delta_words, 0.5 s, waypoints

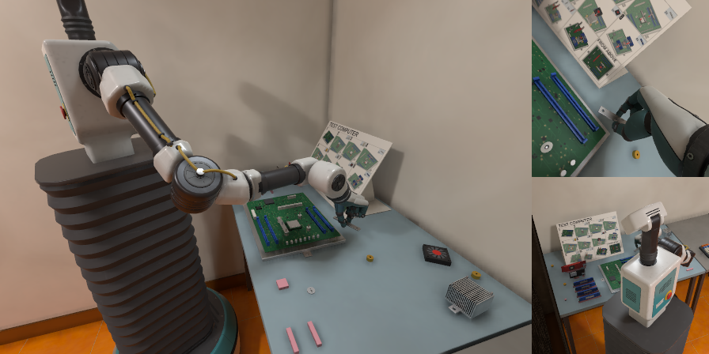R 224 446 633, 4 100 3, 81 -5 58, 2, tips 15 36 124, 16 60 125, 7 45 63, -10 42 56, -22 42 51. Base. Camera 510, -2 41 91, 100 6 0

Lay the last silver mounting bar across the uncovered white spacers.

R left 107 up 15 away 45 cw 17 close 1t502509497i501491497m500500500r500500500l501499500
